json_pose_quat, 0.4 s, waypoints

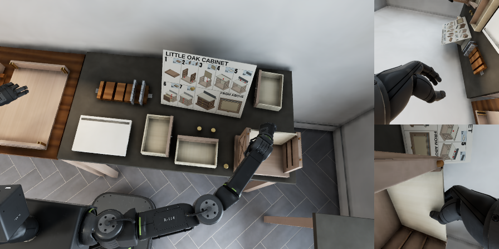R 513 -762 1054, 13 -63 -76, 98 21 -1, 2, tips 14 33 103, 17 48 106, 4 46 105, -9 34 56, -18 33 50. L 522 267 1187, 71 0 -71, -36 87 -35, 21, tips 13 -22 105, 20 -56 105, 6 -56 105, -8 -34 55, -18 -33 50. Base. Camera 147 -434 2087, 33 3 -94, 12 -99 1
{"right": {"position": [0.513, -0.762, 1.054], "rotation": [0.265, 0.589, 0.731, -0.220], "gripper": 0.002, "thumb": [0.014, 0.033, 0.103], "index": [0.017, 0.048, 0.106], "middle": [0.004, 0.046, 0.105], "ring": [-0.009, 0.034, 0.056], "little": [-0.018, 0.033, 0.050]}, "left": {"position": [0.522, 0.267, 1.187], "rotation": [0.369, -0.239, 0.893, -0.096], "gripper": 0.021, "thumb": [0.013, -0.022, 0.105], "index": [0.020, -0.056, 0.105], "middle": [0.006, -0.056, 0.105], "ring": [-0.008, -0.034, 0.055], "little": [-0.018, -0.033, 0.050]}, "base": [0.000, 0.000, 0.000]}

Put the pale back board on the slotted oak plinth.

{"right": {"position": [0.513, -0.762, 1.053], "gripper": 0.004, "thumb": [0.013, 0.032, 0.103], "index": [0.017, 0.049, 0.106], "middle": [0.004, 0.048, 0.105]}, "left": {"position": [0.521, 0.267, 1.187], "rotation": [0.369, -0.240, 0.893, -0.092], "gripper": 0.022, "thumb": [0.012, -0.023, 0.105], "ring": [-0.009, -0.034, 0.055], "little": [-0.018, -0.034, 0.049]}, "base": [0.001, -0.001, -0.001]}
